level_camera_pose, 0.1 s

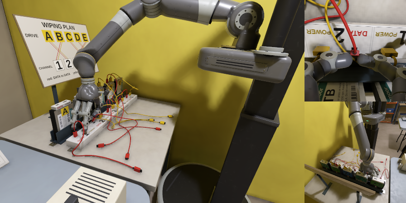R -270 392 663, 7 99 -8, -29 -6 -96, 7, tips 0 -17 158, 30 94 176, 0 13 160, -30 95 176. Base. Camera 454, 3 39 92, 100 -8 0
R433598416507599492471494404007t500500500i500500500m500500500r500500500 B500500500

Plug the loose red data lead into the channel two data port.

R433599416507599492471494404000t500513492m500481488
